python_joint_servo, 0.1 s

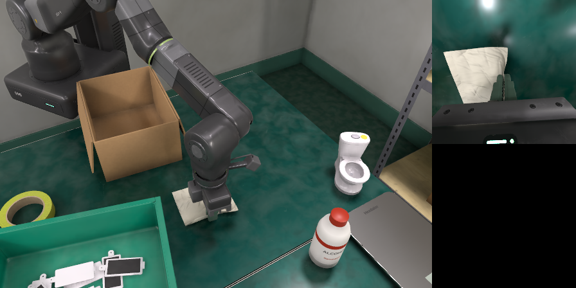R joints -75 72 42 0 66 119, 308 663 764, 0 0 -100, 70 71 0, 2. Torso joints 416. Camera 726 874 1434, -65 -31 -70, -43 90 0
arm.servo_j([-1.304, 1.251, 0.731, 0.003, 1.158, 2.077])
arm.gripper.move(0.002)
torso.move(0.416)

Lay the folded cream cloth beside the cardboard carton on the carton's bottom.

arm.servo_j([-1.301, 1.255, 0.725, 0.003, 1.156, 2.074])
arm.gripper.move(0.000)
